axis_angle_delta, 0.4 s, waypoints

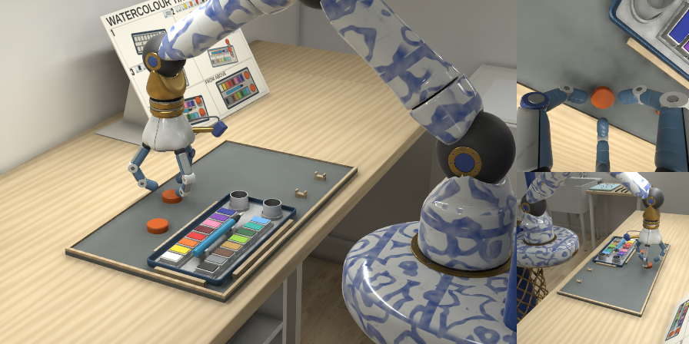R 594 -11 29, 0 -1 -100, -1 100 -1, 47, tips 0 -31 133, 27 16 132, -27 16 133. Base. Camera -178 1164 716, 41 -81 -42, -89 -45 0

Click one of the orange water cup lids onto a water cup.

position: 0.0 0.0 -1.7; rotation: 0.06 -0.97 -0.25 0.1; gripper: 4.7; thumb: 0.0 0.0 0.0; index: 0.0 0.0 0.0; middle: 0.0 0.0 0.0
base: 0.0 0.0 0.0
